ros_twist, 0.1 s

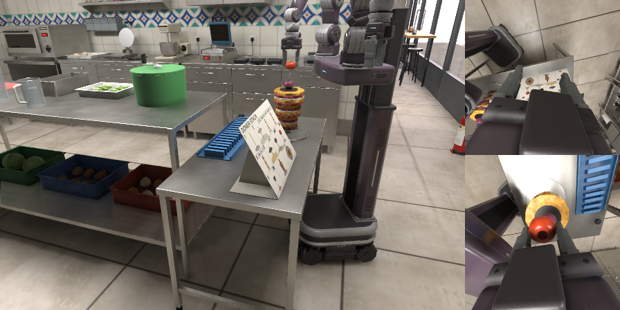R 275 -76 1091, -1 1 -100, 92 -40 -2, 52. L 126 478 1167, 2 9 -100, 71 70 8, 77. Base. Camera 651 1520 1328, -4 -91 -41, -100 5 -3

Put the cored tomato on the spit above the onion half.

right_twist: {linear: {x: -0.014, y: -0.054, z: 0.042}, angular: {x: -0.02, y: -0.04, z: 0.02}}
right_gripper: {position: 0.051}
left_twist: {linear: {x: 0.000, y: 0.000, z: 0.000}, angular: {x: 0.00, y: 0.00, z: 0.00}}
left_gripper: {position: 0.077}
cmd_vel: {linear: {x: 0.000, y: 0.000}, angular: {z: 0.00}}
